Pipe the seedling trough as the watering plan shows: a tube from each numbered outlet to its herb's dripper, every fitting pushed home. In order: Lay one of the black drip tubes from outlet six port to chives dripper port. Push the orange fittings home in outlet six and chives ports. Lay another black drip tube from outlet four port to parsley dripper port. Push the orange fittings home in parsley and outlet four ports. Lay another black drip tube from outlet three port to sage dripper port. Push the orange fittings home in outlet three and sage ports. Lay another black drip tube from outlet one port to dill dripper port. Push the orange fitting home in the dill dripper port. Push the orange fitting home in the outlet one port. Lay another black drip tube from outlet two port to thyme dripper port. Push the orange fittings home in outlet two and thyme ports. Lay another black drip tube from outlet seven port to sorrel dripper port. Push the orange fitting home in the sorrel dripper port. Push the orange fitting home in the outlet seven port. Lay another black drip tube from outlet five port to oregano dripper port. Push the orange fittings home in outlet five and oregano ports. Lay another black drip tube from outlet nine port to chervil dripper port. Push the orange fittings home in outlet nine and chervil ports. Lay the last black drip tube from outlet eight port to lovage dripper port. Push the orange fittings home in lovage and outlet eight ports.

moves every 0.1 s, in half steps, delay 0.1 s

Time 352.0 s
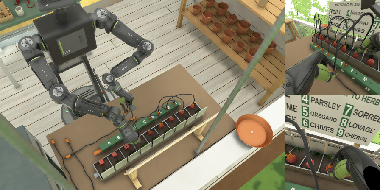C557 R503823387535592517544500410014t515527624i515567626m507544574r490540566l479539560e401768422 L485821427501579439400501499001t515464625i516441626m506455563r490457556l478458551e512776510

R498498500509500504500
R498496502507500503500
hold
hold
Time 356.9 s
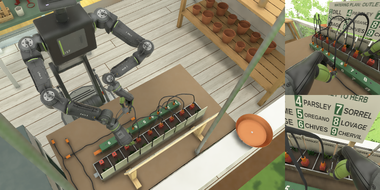C557 R492821382545587521544499410012t515528625i515566626m506543571r490541562l479539558e382770412 L485821427501579439400501499001t515464624i516441627m506455563r490457556l478458551e512776510

R400476486511506480500m500501502r500500502e382508469
R395484493508512486500r500500502 L497496496500498500500
R394492501505518493500m500501502r500500502 L487498472500494500500
R397496503502522498500 L473498444500490500500
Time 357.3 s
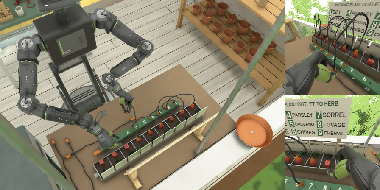C557 R471817379557579522537500407012t515528625i515567626m506543573r490540565l479539559e356772408 L485821426502579439400501498001t515464624i516441627m506455563r490457556l478458551e510777507

R396498501500524500500 L467498431500486500500e448506428
R394500501502526502500 L469498430500486500500e444500429
R395500503502526502500 L480504437500488500500t501483494i503518493e446502441
R405498505500522500500 L494514442500490500500t502480493i504521492e453506456
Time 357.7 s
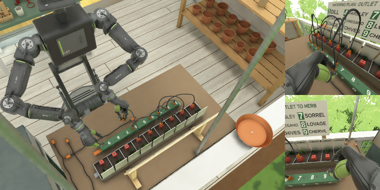C557 R448816379561578511518500402013t515528625i515566626m506544574r490540566l479539559e336773410 L478821411508579439401501488001t515464624i516441627m506455563r490457556l478458551e498778492

R442498505500514500500 L505520452498494500500t502478491i504523490e462508468
L513524461498496500500t503475490i503526488e472506479
R502500502500500502500 L516526475t504473488i502529486
L512524486t505470486i506531485
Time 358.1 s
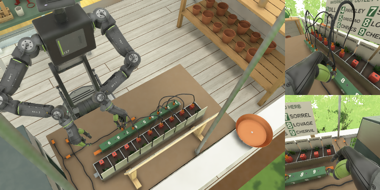C557 R437816379562578506510500400013t515528625i515566626m506544574r490540566l479539559e329773412 L479825401510579440401500484000t514463624i516441626m506455563r490457556l478458551e492779488

L505512495t504473488i505528487
R499496504 Lt503481493i503520492m500499499
Lt503485495i503515495
hold
